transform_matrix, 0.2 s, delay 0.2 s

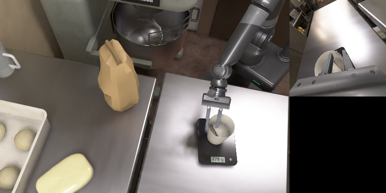R 632 135 131, 70 45 -56, 49 -87 -10, 30. Camera 1166 272 1297, -33 -32 -89, -68 73 -1
matrix: 0.525 0.489 0.696 0.632 0.206 -0.867 0.454 0.135 0.826 -0.095 -0.556 0.131; gripper: 0.030

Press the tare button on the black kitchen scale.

matrix: 0.584 0.536 0.609 0.663 0.397 -0.843 0.362 0.175 0.708 0.031 -0.705 0.153
